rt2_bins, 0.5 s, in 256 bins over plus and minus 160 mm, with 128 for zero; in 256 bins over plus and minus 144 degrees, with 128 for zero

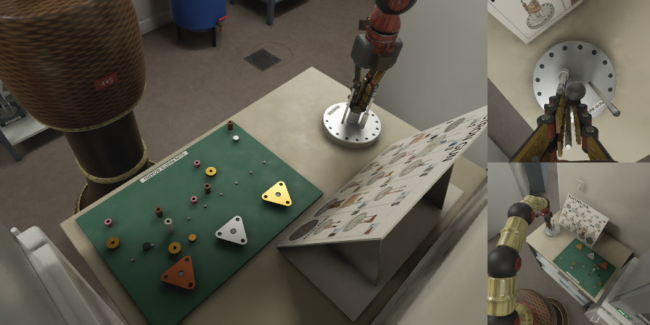R 640 452 69, 0 0 -100, -54 -84 0, 10. Base. Camera 935 -236 666, -45 44 -78, 68 73 2

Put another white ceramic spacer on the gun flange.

0 128 128 128 128 128 128 214 128 128 128
